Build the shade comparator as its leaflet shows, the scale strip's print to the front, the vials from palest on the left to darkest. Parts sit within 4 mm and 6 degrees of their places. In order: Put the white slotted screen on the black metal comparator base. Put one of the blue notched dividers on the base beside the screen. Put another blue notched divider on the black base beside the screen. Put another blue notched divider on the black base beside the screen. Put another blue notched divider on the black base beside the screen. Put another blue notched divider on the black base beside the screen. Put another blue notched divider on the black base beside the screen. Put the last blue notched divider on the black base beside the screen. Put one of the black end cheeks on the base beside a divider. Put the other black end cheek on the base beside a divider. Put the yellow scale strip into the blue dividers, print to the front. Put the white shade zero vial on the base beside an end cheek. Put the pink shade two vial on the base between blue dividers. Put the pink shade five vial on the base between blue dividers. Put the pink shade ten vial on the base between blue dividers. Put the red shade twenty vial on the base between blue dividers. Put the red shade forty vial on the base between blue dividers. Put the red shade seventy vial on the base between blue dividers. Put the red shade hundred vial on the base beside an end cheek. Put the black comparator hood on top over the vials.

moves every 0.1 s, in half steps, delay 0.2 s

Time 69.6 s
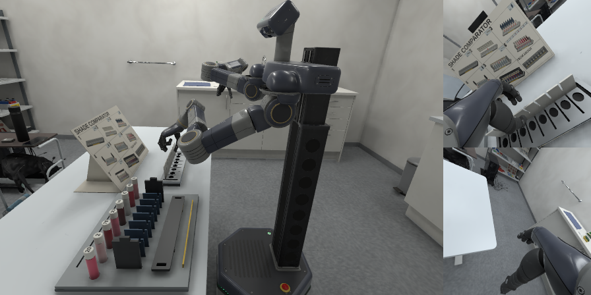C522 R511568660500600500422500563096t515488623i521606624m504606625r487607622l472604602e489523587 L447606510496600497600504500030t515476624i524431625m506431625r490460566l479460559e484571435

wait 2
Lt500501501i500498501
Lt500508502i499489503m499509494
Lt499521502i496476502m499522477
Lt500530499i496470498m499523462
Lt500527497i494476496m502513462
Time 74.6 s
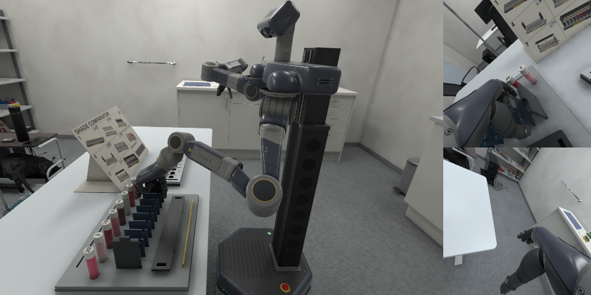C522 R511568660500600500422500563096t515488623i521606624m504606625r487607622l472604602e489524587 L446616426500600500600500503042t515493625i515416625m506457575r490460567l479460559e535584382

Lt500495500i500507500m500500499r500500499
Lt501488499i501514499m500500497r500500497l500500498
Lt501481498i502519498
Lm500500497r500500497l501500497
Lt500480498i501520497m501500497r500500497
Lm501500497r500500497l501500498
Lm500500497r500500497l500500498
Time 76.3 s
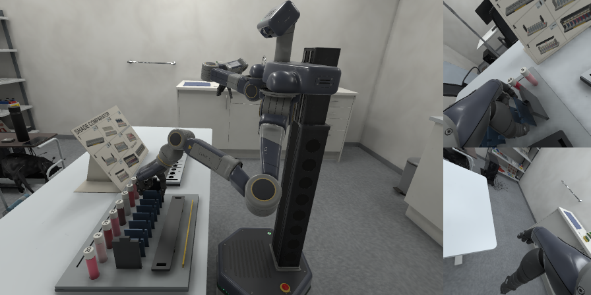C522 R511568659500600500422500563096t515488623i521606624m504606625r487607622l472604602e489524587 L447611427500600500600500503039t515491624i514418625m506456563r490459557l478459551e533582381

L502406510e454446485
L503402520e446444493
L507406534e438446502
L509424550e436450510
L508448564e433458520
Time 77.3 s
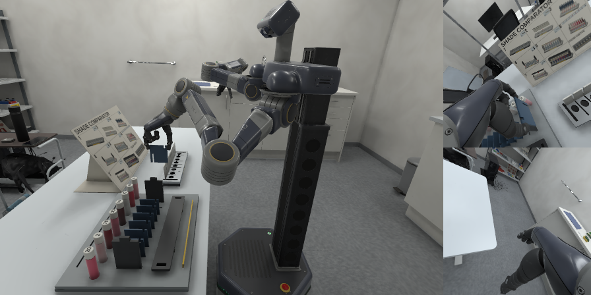C522 R511568660500600500422500563096t515488623i521606624m504606625r487607622l472604602e489524587 L449581455500600500600500503040t515491624i516418625m506455563r490458556l478458551e502562388

L513538594
L512538582
L510536566e473508551
L509534544
L505528522
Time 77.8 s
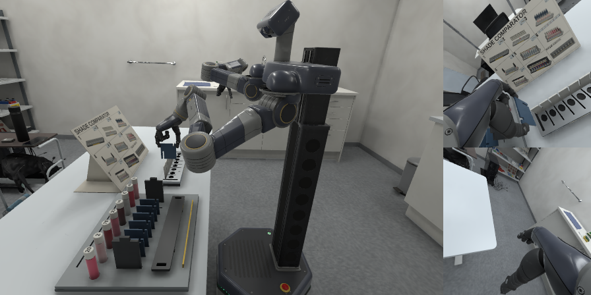C522 R511568660500600500422500563096t515488623i521606624m504606625r487607622l472604602e489523587 L452591480500600500600500503040t515491624i516418625m506455563r490458556l478458551e489564406

L504518508
L502508500
L502502498
hold
hold
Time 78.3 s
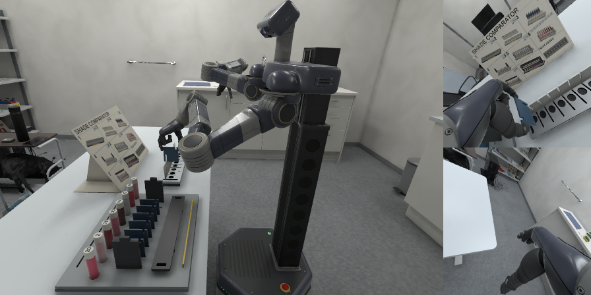C522 R511568660500600500422500563096t515488623i521606624m504606625r487607622l472604602e489523587 L453595483500600500600500503040t515491624i516418625m506455563r490458556l478458551e489566408

L500502498
L498506496500498500500
L500512496
L502516498
L502520498500500500500
L502520498
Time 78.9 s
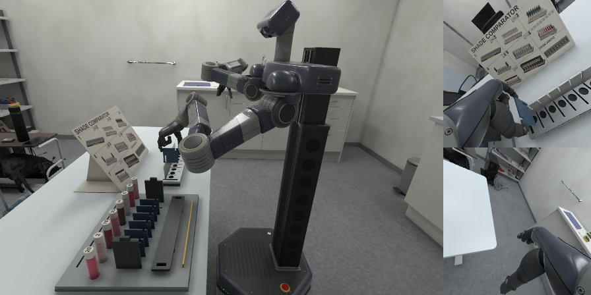C522 R511568660500600500422500563096t515488623i521606624m504606625r487607622l472604602e489523587 L452598483500600500600500503040t515491624i516418625m506455563r490458556l478458551e490568408

L502518498
L502518498
L502514498
L502510498
L502506498
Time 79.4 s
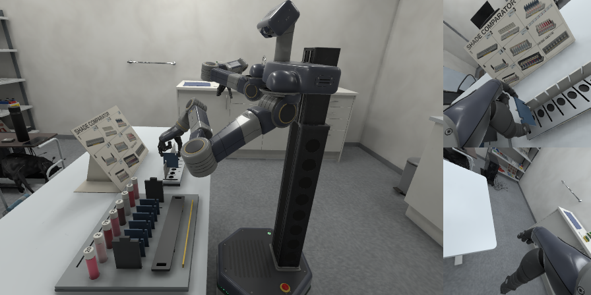C522 R511568660500600500422500563096t515488623i521606624m504606625r487607622l472604602e489523587 L452603483500600500600500503040t515491624i516418625m506455563r490458556l478458551e491570408

L502504498t502480498r500499499
L502504498e498496500
L502506498
L500504498
L500504498
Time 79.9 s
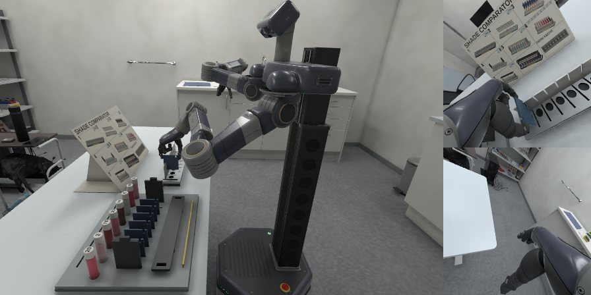C522 R511568660500600500422500563096t515488623i521606624m504606625r487607622l472604602e489524587 L452605483500600500600500503040t515491624i516418625m506455563r490457556l478458551e492571408

L502504498
L502504498
hold
hold
L502500498
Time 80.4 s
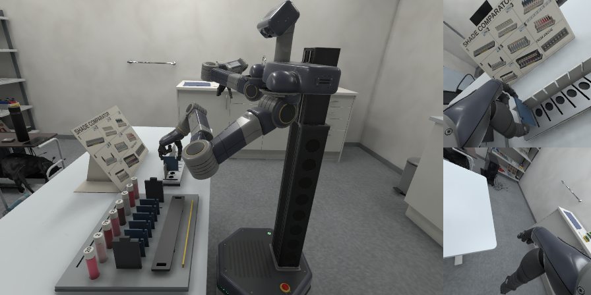C522 R511568660500600500422500563096t515488623i521606624m504606625r487607622l472604602e489524587 L452606483500600500600500503040t515491624i516418625m506455563r490457556l478458551e492571407

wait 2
L504504498
L504508498
L504510498
L504510498
L502510500
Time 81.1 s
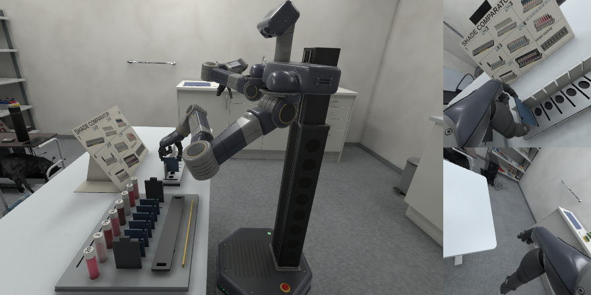C522 R511568660500600500422500563096t515488623i521606624m504606625r487607622l472604602e489524587 L452608483500600500600500503040t515491624i516418625m506455563r490457556l478458551e493572407

L502510500
L502508498
L502506498
L502504498
L502504498
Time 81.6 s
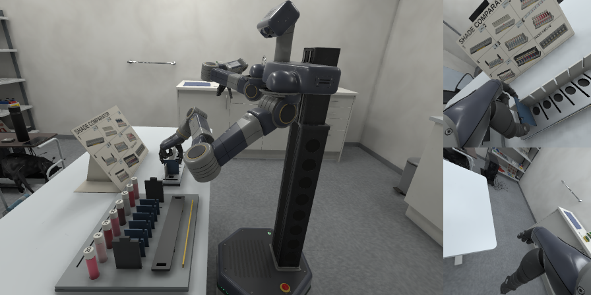C522 R511568660500600500422500563096t515488623i521606624m504606625r487607622l472604602e489524587 L452611483500600500600500504040t515491624i516418625m506455563r490457556l478458551e494574407

L502504498
L502504498
L502506498
L502510498
L502508498
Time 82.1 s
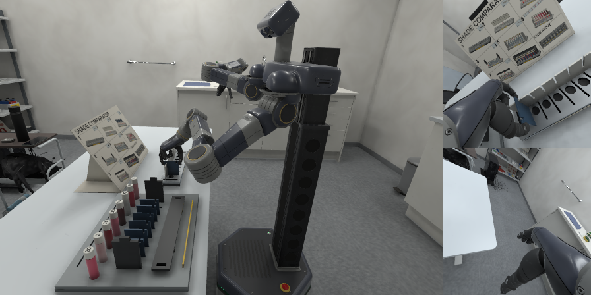C522 R511568660500600500422500563096t515488623i521606624m504606625r487607622l472604602e489524587 L453612483500600500600500503040t515491624i516418625m506455563r490457556l478458551e494575407

L502504498
L502502498
hold
hold
Lt502483499i501517498
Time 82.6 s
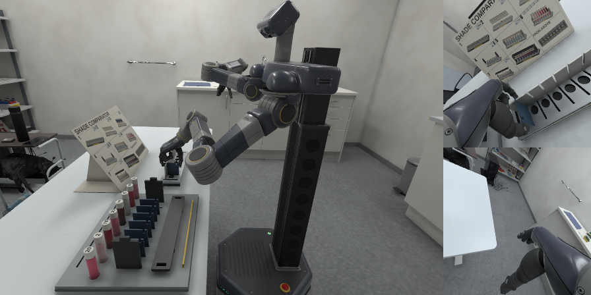C522 R511568660500600500422500563096t515488623i521606624m504606625r487607622l472604602e489524587 L453614483500600500600500503040t515491624i516418625m506455563r490457556l478458551e495575407

Lt500493500i500507500
Lt500501500i500499500
Lt500502500i500498500
Lt500503500i500497500
Lt500504500i500497500
Lt500507500i500492500m500501504r500501504l500500502
Lt500504500m500500506l500501503
Lm500500506r500502507l501503504
Lm500500506l501502505
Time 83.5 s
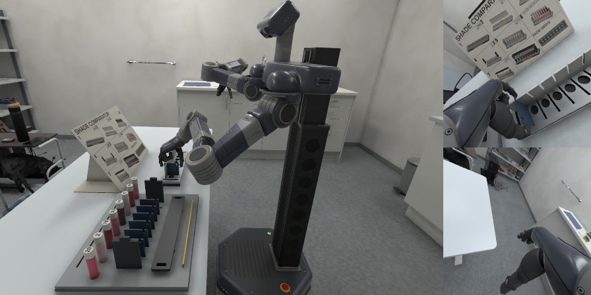C522 R511568660500600500422500563096t515488623i521606624m504606625r487607622l472604602e489524587 L453614483500600500600500503052t515499625i515409625m506456566r490458559l478459553e495575407

Lm500501505r500500504l500500503
Lm500501504r500500502l500500503
Lr500500502
L502486498e492486502
L502470498r500500501l500500501
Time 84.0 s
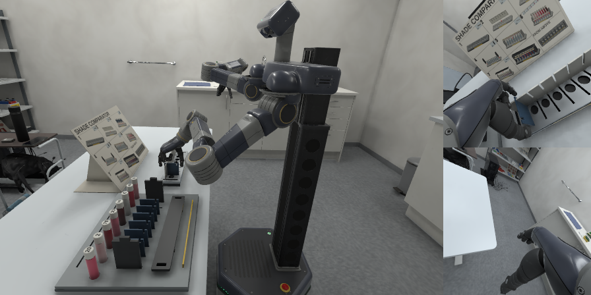C522 R511568660500600500422500563096t515488623i521606624m504606625r487607622l472604602e489524587 L453614483500600500600500503052t515499625i515408625m506456574r490459565l479461558e495575407

L502456492
L500450484
L497452460
L496460436e523482449
L494470414e540484433
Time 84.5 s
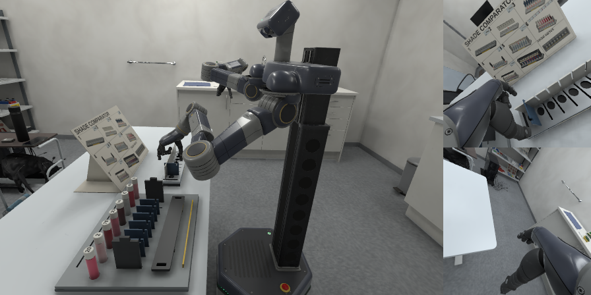C522 R511568660500600500422500563096t515488623i521606624m504606625r487607622l472604602e489523587 L452603479500600500600500503052t515499625i515408625m506456574r490459565l478461559e494570404

L493478400e556492427
L493484394e568498428
L493490394e576500434
L493496394e580500442
L493500396e579502450
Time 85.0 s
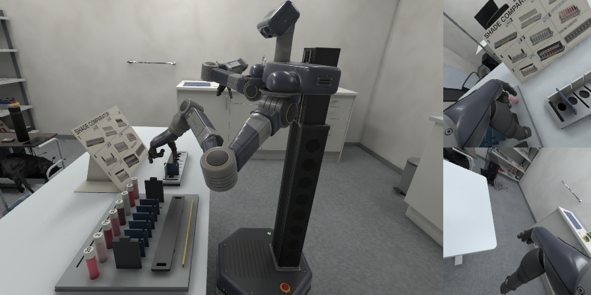C522 R511568660500600500422500563096t515488623i521606624m504606625r487607622l472604602e489524587 L450597452500600500600500503052t515499625i515408625m506456574r490459565l478461559e510568384

L491506396e577504460
L491510400e571504470
L494514414
L496520430500502500500
L497522454
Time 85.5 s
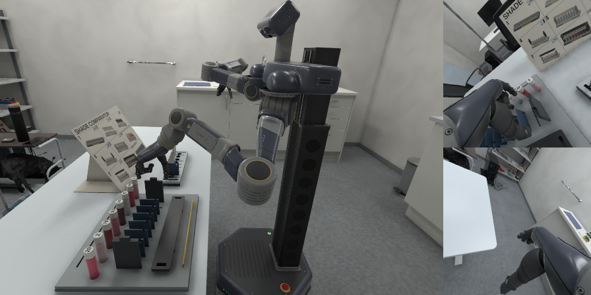C522 R511568659500600500422500563096t515488623i521606624m504606625r487607622l472604602e489524587 L448600424500600500600500503052t515499625i515408625m506456574r490459565l478461559e531570374

L501522476
L500514490
hold
L502500500
hold
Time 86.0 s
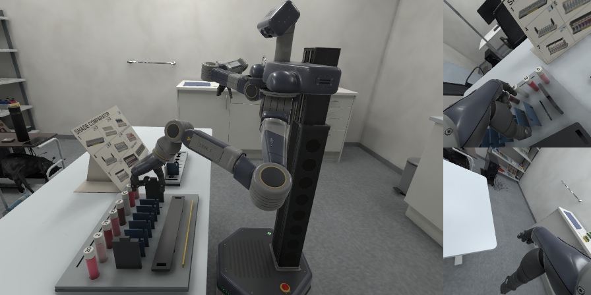C522 R511568659500600500422500563096t515488623i521606624m504606625r487607622l472604602e489524587 L447604418500600500600500502052t515499625i515408625m506456574r490459565l478461559e536572374

hold
L502512498
L502526498
L502538500e508514506
L500544500e510516506
L502538500
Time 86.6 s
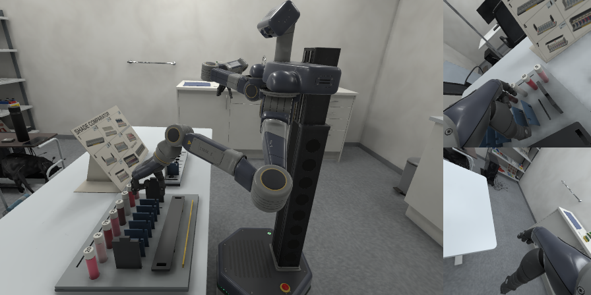C522 R511568659500600500422500563096t515488623i521606624m504606625r487607622l472604602e489523587 L447610418500600500600500502052t515499625i515408625m506456574r490459565l478461559e538574375

L502528500
L502514500
L502504498
hold
hold
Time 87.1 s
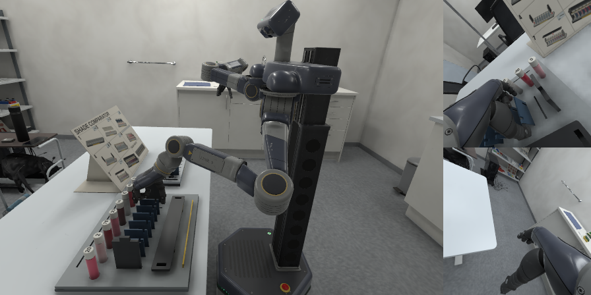C522 R511568659500600500422500563096t515488623i521606624m504606625r487607622l472604602e489524587 L447616418500600500600500502052t515499625i515408625m506456574r490459565l478461559e539578376

Lt500498500i500503500
L500498500t500490500i500512500
Lt500489500i500512500
Lt500489500i500505500
Lt500499500i500503500
Lt500493500i500511500m500500498r500500499l501500499
Lt500486499i501519498m500500497r500500497l501500497
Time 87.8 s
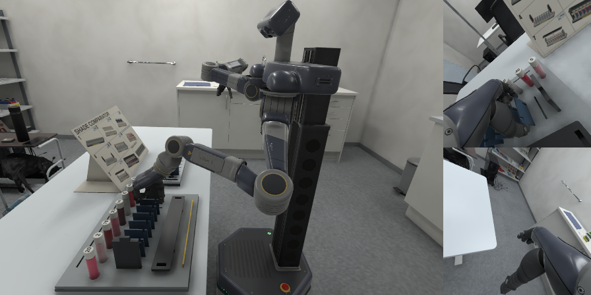C522 R511568659500600500422500563096t515488623i521606624m504606625r487607622l472604602e489524587 L447616418500600500600500502040t515491625i515415625m506456574r490459565l478461559e539577376

Lt501482499i502519498m500500497
L502496500t501480498i502519497m500500497r500500497l501500497
L502484500t501479498m500500497r500500497l501500498
L502468500m500500497l500500498
L502448500t501480498m500500497r500500497l500500498
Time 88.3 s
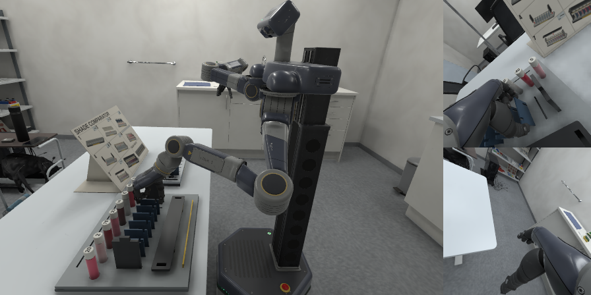C522 R511568659500600500422500563096t515488623i521606624m504606625r487607622l472604602e489524587 L447615418500600500600500502039t515492625i515419625m506456570r490459562l479461556e539577376

L502430504e476464485
L504414514m500500497r500499497l500499498e466452485
L503404524e458448489
L505406540m500500497e446448497
L506416556m500499498r499499498l500499499e438452504
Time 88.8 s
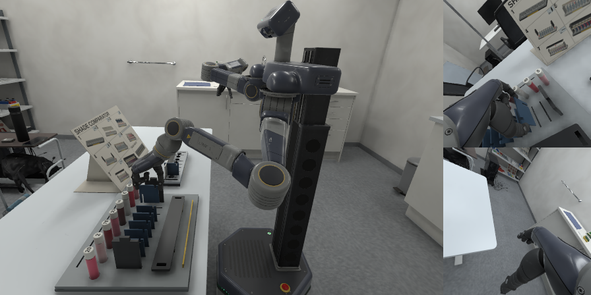C522 R511568659500600500422500563096t515488623i521606624m504606625r487607622l472604602e489523587 L447597420500600500600500503039t515491625i515418625m506456566r491459558l479460553e532567373

L508436574e428454516
L508456588e421460528
L509476596e419472540
L509494602e421482548
L509512604e422488558
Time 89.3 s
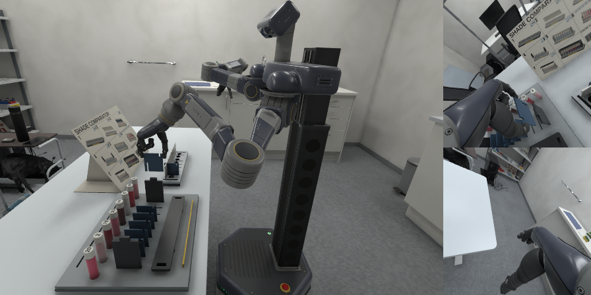C522 R511568659500600500422500563096t515488623i521606624m504606625r487607622l472604602e489524587 L448579439500600500600500503039t515491625i515418625m506455563r490458556l478459551e512555378

L509520602e428496564
L511526600e434502568
L511530598502500500500e440502576
L509532596
L510532592
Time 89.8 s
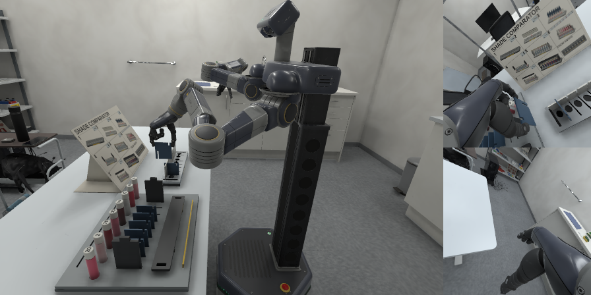C522 R511568660500600500422500563096t515488623i521606624m504606625r487607622l472604602e489524587 L450584469500600500600500502040t515491625i515418625m506455563r490458556l478459551e492554397

L510530576
L506528558e479508553
L505524536e487502536
L506520518
L504512506
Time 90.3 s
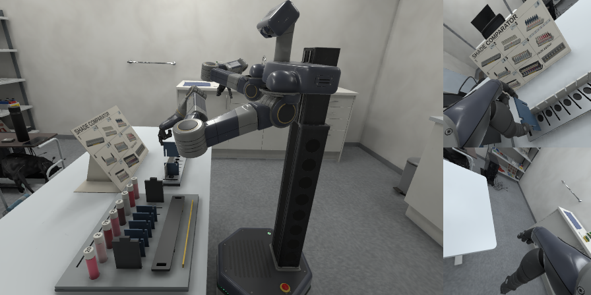C522 R511568660500600500422500563096t515488623i521606624m504606625r487607622l472604602e489523587 L452593490500600500600500503039t515491625i515418625m506455563r490458556l478459551e483556414

hold
hold
hold
L502504500498500500500
L502508500498498500500
L502514500498498500500
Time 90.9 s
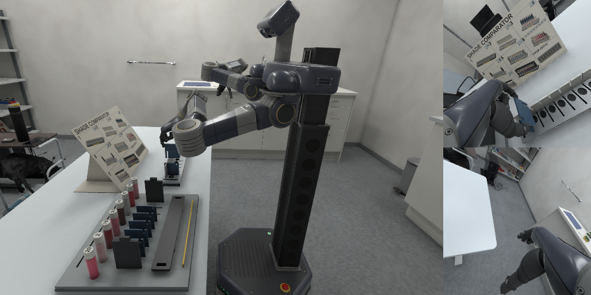C522 R511568660500600500422500563096t515488623i521606624m504606625r487607622l472604602e489523587 L452595492500600500600500503039t515491625i515418625m506455563r490458556l478459551e483557415

L502518498
L502518498
L502520498
L502520498
L500516498
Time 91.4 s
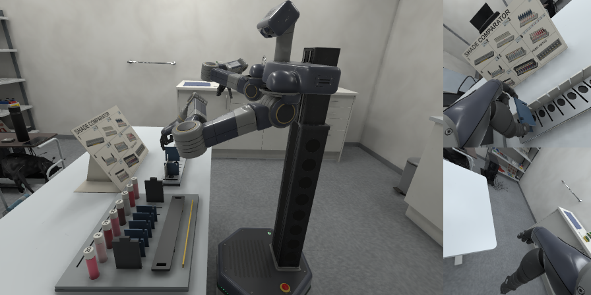C522 R511568660500600500422500563096t515488623i521606624m504606625r487607622l472604602e489523587 L452600492500600499600500503040t515491625i515418625m506455563r490458556l478459551e484560415

L502512498
L502510498
L502508498
L502506498
L502504498t502480498r500499500l500499499
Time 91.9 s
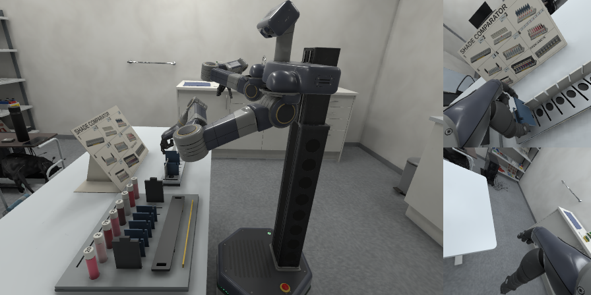C522 R511568660500600500422500563096t515488623i521606624m504606625r487607622l472604602e489523587 L452604492500600499600500504039t515491625i515418625m506455563r490458556l478459551e484562415

L502504498
L502504498
L502504498
L502504498
L502504498
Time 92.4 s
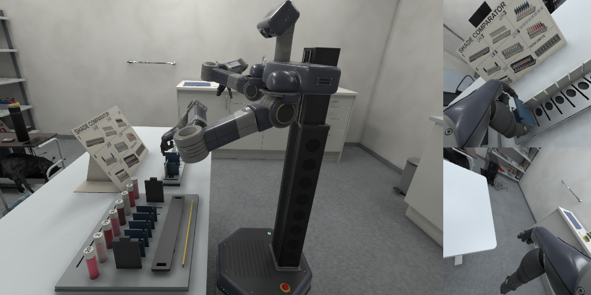C522 R511568660500600500422500563096t515488623i521606624m504606625r487607622l472604602e489523587 L452606492500600499600500504039t516491625i515418625m506455563r490457556l478458550e485563415

hold
L502500498
hold
hold
L502502498
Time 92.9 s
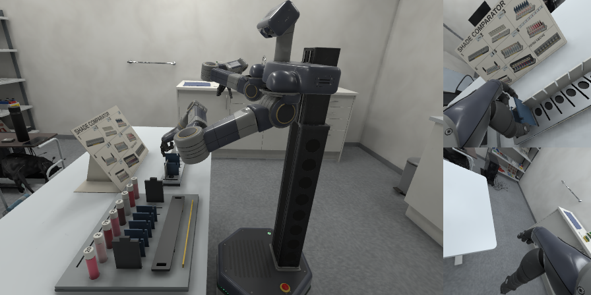C522 R511568660500600500422500563096t515488623i521606624m504606625r487607622l472604602e489523587 L452607492500600499600500504039t516491625i515418625m506455563r490457556l478458550e485563415

L502506498
L502508498e500498498
L502510498
L500510498
L502510498
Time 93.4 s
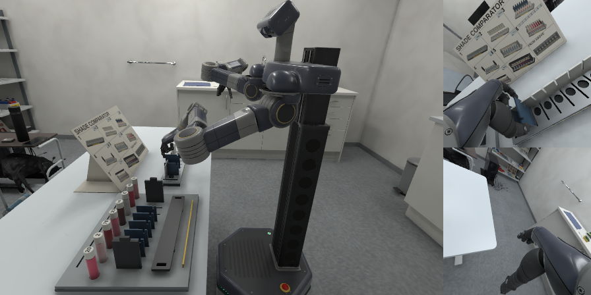C522 R511568660500600500422500563096t515488623i521606624m504606625r487607622l472604602e489523587 L452609492500600499600500503039t516491625i515418625m506455563r490457556l478458550e485563415

L502508498
L502506498
L502506498
L502506498
L502504498
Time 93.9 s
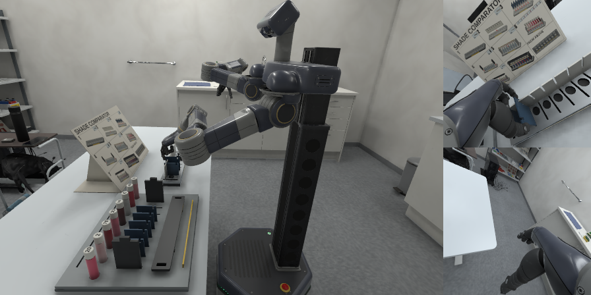C522 R511568660500600500422500563096t515488623i521606624m504606625r487607622l472604602e489523587 L452611492500600499600500504039t516491625i515418625m506455563r490457556l478458550e486565415

L502504498
L502506498
L502508498
L502512498
L502498498
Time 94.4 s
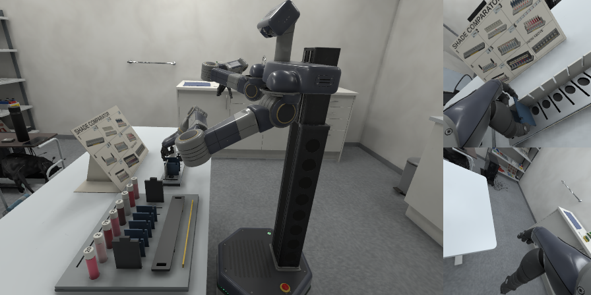C522 R512568660500600500422500563096t515488623i521606624m504606625r487607622l472604602e489523587 L452612492500600499600500504039t516491625i515418625m506455563r490457556l478458550e486565415

hold
hold
hold
hold
hold
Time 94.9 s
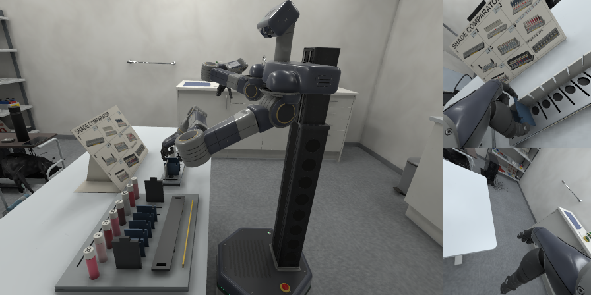C522 R511568660500600500422500563096t515488623i521606624m504606625r487607622l472604602e489523587 L452612492500600499600500504039t516491625i515418625m506455563r490457556l478458550e486565415

Lt500481498i501520497
L502504498
L502508498
L502510498
L502508498
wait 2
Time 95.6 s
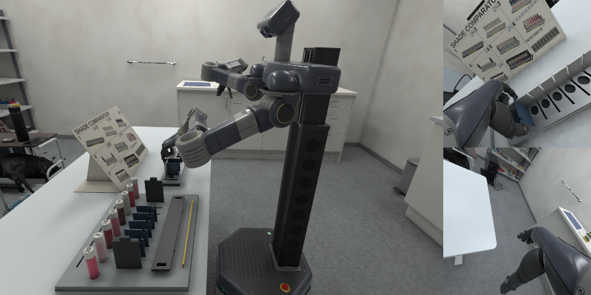C522 R511568660500600500422500563096t515488623i521606624m504606625r487607622l472604602e489523587 L452614492500600499600500503039t515491624i514418625m506455563r490457556l478458550e486566415

hold
Lt500490500i501510500
Lt500501500i500501500
Lt500502500i500499500
Lt500503500i500498500
Lt500503500i500497500
Lt500507500i500490500m500501503r500501502l500501501
Lt500505500i500492500m500500506r500502504l501502505
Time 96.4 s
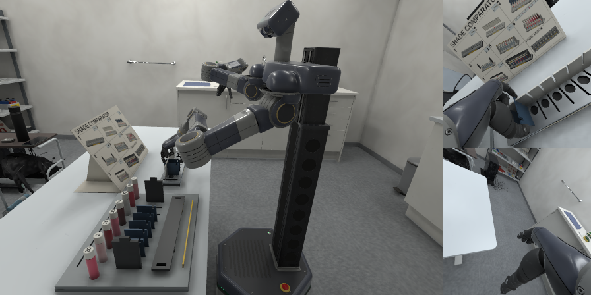C522 R511568660500600500422500563096t515488623i521606624m504606625r487607622l472604602e489523587 L452614492500600499600500504044t515495625i514415625m506455563r490457556l478458550e486566415

Lt500503500m500500506r500501503l500501504
Li501499500m500500506r500501506l500500504
Lm500501505l501501504
Lm500501504r500501505l501501504
Lr500500502l501501503
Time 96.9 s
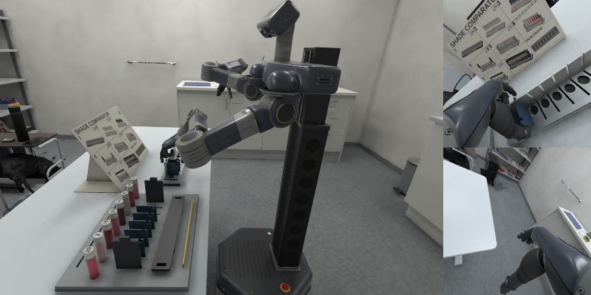C522 R511568660500600500422500563096t515488623i521606624m504606625r487607622l472604602e489523587 L452614492500600499600500504053t515500625i515407625m506456572r490459563l478460556e486566415

L502490498r500500502
L502476498
L502464496
L500456488
L499454470e501476474
